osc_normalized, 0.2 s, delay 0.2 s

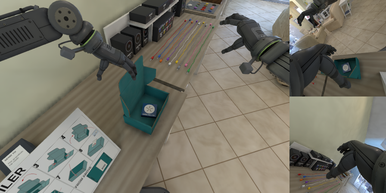R 557 -263 1252, 74 25 -62, 60 17 78, 77, tips 13 -6 105, 18 84 105, 4 84 105, -10 84 102, -23 83 88. L 452 90 1168, -7 2 -100, -8 100 3, 81, tips 13 17 100, 18 -96 100, 3 -96 102, -11 -97 99, -23 -90 84. Base. Head 0 52. Camera 129 -1 1485, 61 0 -79, 0 -100 0

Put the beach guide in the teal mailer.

[0.000, 0.000, 0.000, 0.000, 0.000, 0.000, -0.90, 0.000, 0.000, 0.000, 0.000, 0.000, 0.000, 0.000, 0.000, 0.000, 0.000, 0.000, 0.000, 0.000, 0.000, 0.000, 0.061, 0.239, -0.142, 0.016, -0.025, -0.014, -1.00, 0.000, 0.000, 0.000, 0.000, 0.000, 0.000, 0.000, 0.000, 0.000, 0.000, 0.000, 0.000, 0.000, 0.000, 0.000, 0.000, 0.000, 0.000, 0.000, 0.000]
